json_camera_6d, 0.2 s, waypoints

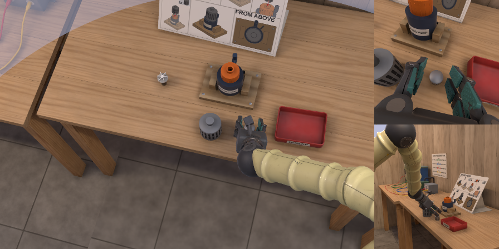R 190 6 1540, 7 -39 92, 99 14 -1, 50. Camera 1507, -8 -37 -92
{"arm": {"position": [0.190, 0.006, 1.540], "rotation": [0.129, -0.910, -0.394, 0.989, 0.145, -0.011], "gripper": 0.050}}

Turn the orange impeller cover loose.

{"arm": {"position": [0.187, -0.003, 1.523], "rotation": [0.502, -0.806, -0.313, 0.862, 0.495, 0.107], "gripper": 0.080}}
